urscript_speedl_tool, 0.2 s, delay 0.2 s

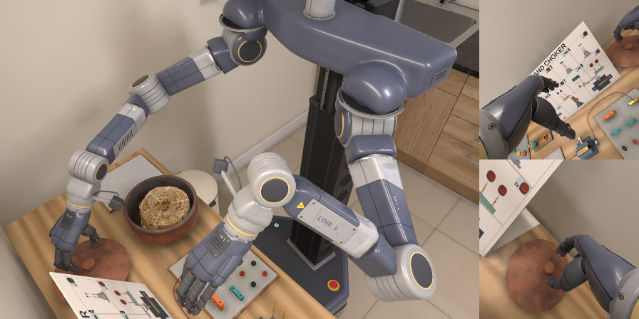R -398 827 489, 0 100 0, -52 0 -86, 55, tips 15 12 124, 23 81 125, 7 82 125, -10 40 66, -21 39 60. L -60 639 329, 0 100 0, 81 0 58, 96, tips 15 12 123, 21 -106 124, 4 -106 125, -13 -107 122, -28 -104 102. Base. Camera 1713, -1 71 70, 100 1 0

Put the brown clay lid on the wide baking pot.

speedl(in_tool([-0.006, 0.003, 0.051, 0.00, 0.00, 0.00]), a=5) # right
rq_move(124) # right
set_thumb([0.000, 0.025, 0.000]) # right
set_index([0.000, -0.020, 0.000]) # right
set_middle([-0.005, -0.018, -0.001]) # right
set_ring([0.000, 0.000, 0.000]) # right
set_little([0.000, 0.000, 0.000]) # right
speedl(in_tool([0.002, 0.001, -0.001, 0.00, 0.00, 0.00]), a=5) # left
rq_move(0) # left
set_thumb([0.000, 0.000, 0.000]) # left
set_index([0.000, 0.000, 0.000]) # left
set_middle([0.000, 0.000, 0.000]) # left
set_ring([0.000, 0.000, 0.000]) # left
set_little([0.000, 0.000, 0.000]) # left
set_base([0.000, 0.000, 0.00])
